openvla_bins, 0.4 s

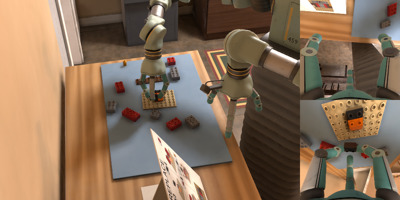R 13 -15 1486, 1 92 40, 81 23 -54, 27, tips 0 -24 147, 21 13 146, -13 7 144. L 239 38 1164, 4 74 67, -69 -46 55, 142, tips 0 82 147, 71 -41 147, -71 -41 147. Base. Camera 1066, -4 -74 -67

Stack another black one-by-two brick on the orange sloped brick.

137 107 159 123 108 112 21 128 128 128 128 128 128 128 128 128 128 128 128 128 128 128 255 128 128 128 128 128 128 128 128 128 128 128 128
